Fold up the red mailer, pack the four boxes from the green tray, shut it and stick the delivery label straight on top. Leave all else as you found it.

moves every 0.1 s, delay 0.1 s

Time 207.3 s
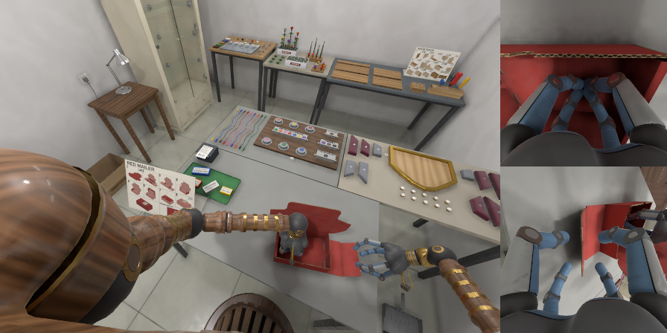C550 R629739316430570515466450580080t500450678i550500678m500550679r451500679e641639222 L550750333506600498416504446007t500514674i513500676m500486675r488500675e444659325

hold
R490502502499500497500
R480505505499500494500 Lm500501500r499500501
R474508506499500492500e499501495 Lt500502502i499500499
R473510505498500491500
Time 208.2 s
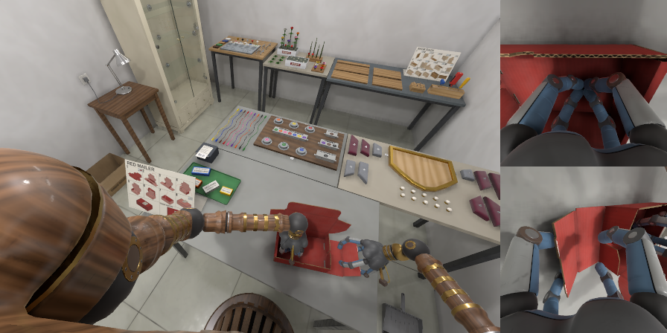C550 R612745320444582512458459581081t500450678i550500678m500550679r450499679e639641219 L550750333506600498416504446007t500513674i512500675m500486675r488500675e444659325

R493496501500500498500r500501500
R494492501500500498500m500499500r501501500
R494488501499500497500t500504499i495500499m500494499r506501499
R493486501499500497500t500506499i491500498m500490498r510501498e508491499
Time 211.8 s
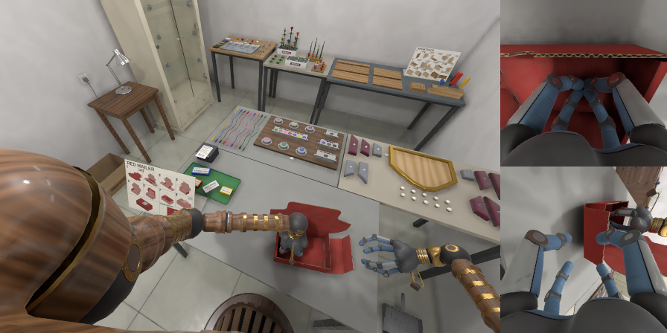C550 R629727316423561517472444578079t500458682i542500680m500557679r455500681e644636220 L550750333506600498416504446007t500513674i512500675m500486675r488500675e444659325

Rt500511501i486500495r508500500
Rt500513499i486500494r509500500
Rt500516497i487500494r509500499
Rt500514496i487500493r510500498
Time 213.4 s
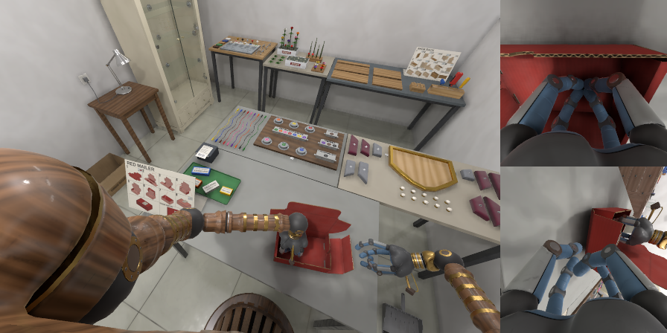C550 R627735313421559517466435568055t500483679i486500637m500557679r472500679e639641222 L550750333506600498416504446007t500513674i512500675m500486675r488500675e444659325

R495513495506496500500i494500488
R496513495505496499500i494500488
R494512497505496499500i495500488e497503507
R484509501i495500489e496504503
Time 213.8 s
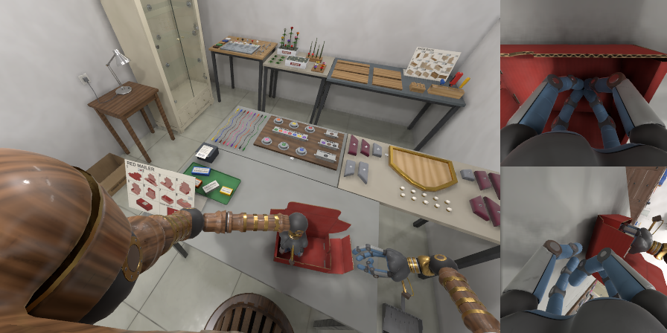C550 R625741312420557517462429560055t500483679i479500623m500557679r472500679e637643224 L550750333506600498416504446007t500513674i512500675m500486675r488500675e444659325

R474505504i495500490e493507498
R471501505500500501500e492507495
R474497505
R475494505500500501500
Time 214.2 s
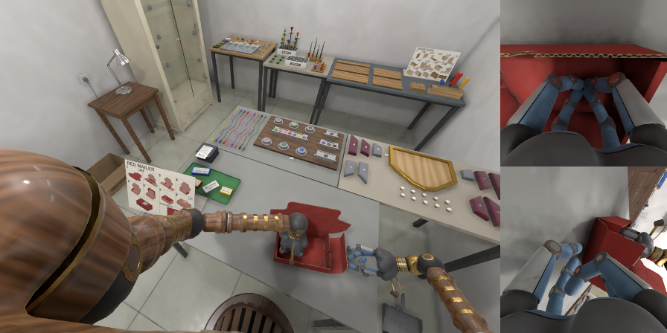C550 R614742314419557517463429559055t500483679i474500614m500557679r472500679e634646222 L550750333506600498416504446007t500513674i512500675m500486675r488500675e444659325

R475492505500500501500
R476490505500500501500
R477488504500500500500m500500501e499501491
R477489504499500495500e503497488
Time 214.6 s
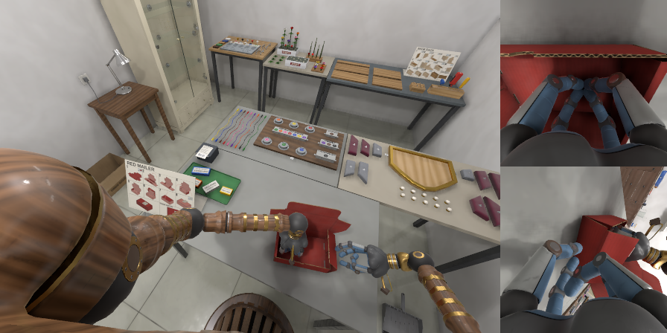C550 R605739316419556517463428559055t500483679i474500613m500557679r472500679e632648219 L550750333506600498416504446007t500513674i512500675m500486675r488500675e444659325

R476492505498500490500m501501501
R479495504497500486500
R483498503496500483500m500502500
R488500502496500482500m500501499
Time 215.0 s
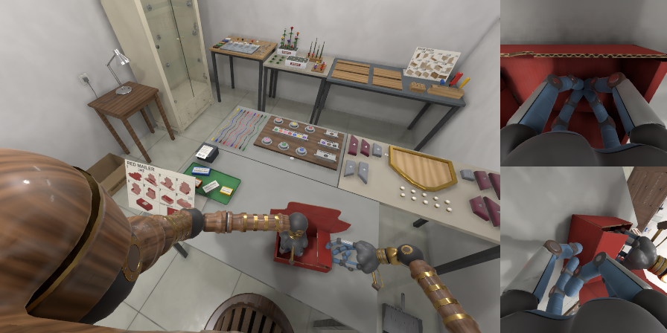C550 R596736318429569515452438562055t500483679i474500613m500557679r472500679e634646213 L550750333506600498416504446007t500513674i512500675m500486675r488500675e444659325

R490501502496499482500m499501499
R492502501496499483500m499499499
R493503501497500483500m499498499e513488512
R495503501497500483500m499497500e511490514
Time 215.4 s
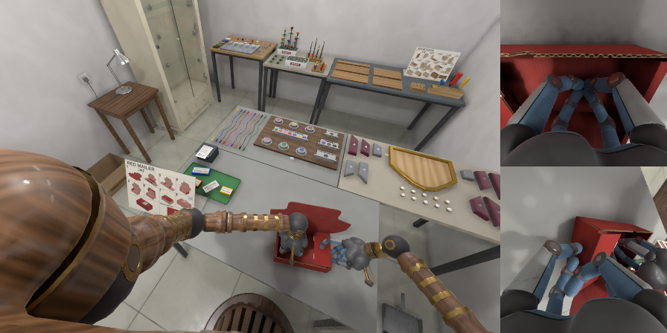C550 R593738318453588510436459565056t500483679i474500613m500558678r472500679e641639215 L550750333506600498416504446007t500513674i512500675m500486675r488500675e444659325

R496502501497500485500m499497501
R497502501498500490500m499497502
R498501500499500495500
R498501499499500498500m500498501
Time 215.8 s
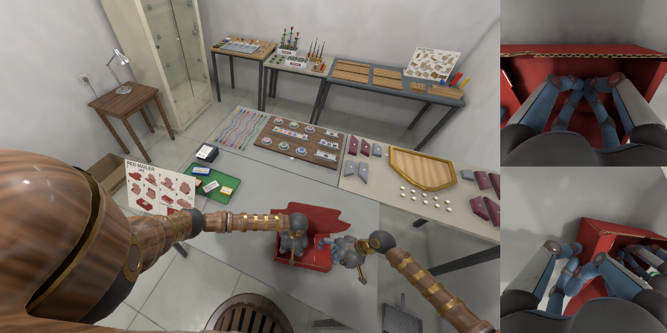C550 R593739318467594507431471566054t500483679i474500613m500556680r472500679e643638219 L550750333506600498416504446007t500513674i512500675m500486675r488500675e444659325

Rm500499500
R499500500m501500499
Rm501501498
Rm501502498
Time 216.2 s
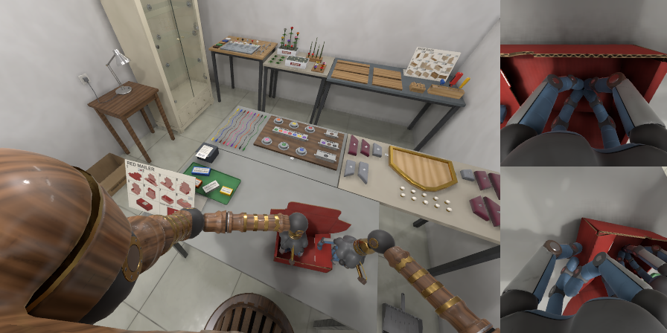C550 R593739318468594507430471566054t500483679i474500613m500557679r472500679e643638219 L550750333506600498416504446007t500513674i512500675m500486675r488500675e444659325

Rm500503498
hold
Rm499501501
Rm498498502
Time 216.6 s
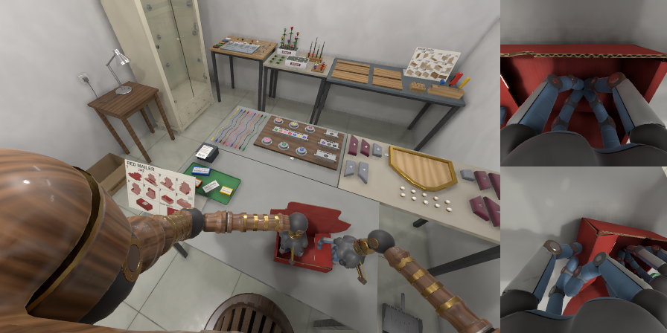C550 R593739318468594507430471566057t500483679i474500613m501560677r472500679e643638219 L550750333506600498416504446007t500513674i512500675m500486675r488500675e444659325

Rm497494502
Rm496494502
Rm497493502
Rr501501500
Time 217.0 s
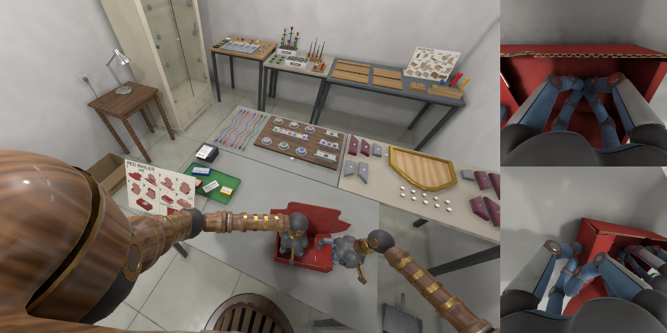C550 R593739318468594507430471566053t500483679i474500613m499556680r472499679e643638219 L550750333506600498416504446007t500513674i512500675m500486675r488500675e444659325

Rm499497499r502502500
Rm500502498
Rm502506498r502503500
R499500500499502499500m503506498r502504499
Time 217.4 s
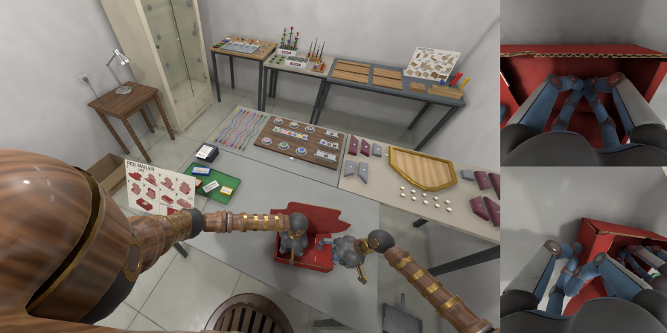C550 R593739318468594507430472566055t500483679i474500613m500557679r473500679e643638219 L550750333506600498416504446007t500513674i512500675m500486675r488500675e444659325

R498501500498505498500
R498501501497508497500m498497500r499499499
R498501501496509497500m495493501r498497500
R499501501496510497500m493492501r497495500
